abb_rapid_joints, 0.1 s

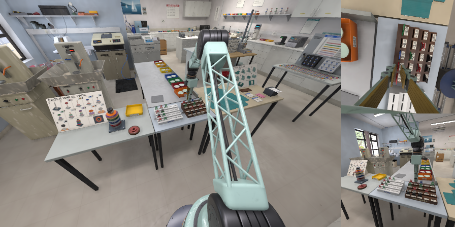R joints 20 58 66 0 56 71, 959 -336 116, 0 0 -100, -100 1 0, 18. Torso joints 148. Camera 60 182 786, 72 -25 -65, -33 -94 0
MoveAbsJ [19.9,58.0,66.4,-0.1,55.7,70.6], vmax, fine, tool0;
g_MoveTo 18.0;
Set_torso [148.1];

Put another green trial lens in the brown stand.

MoveAbsJ [18.9,56.4,67.4,-0.1,56.3,71.6], vmax, fine, tool0;
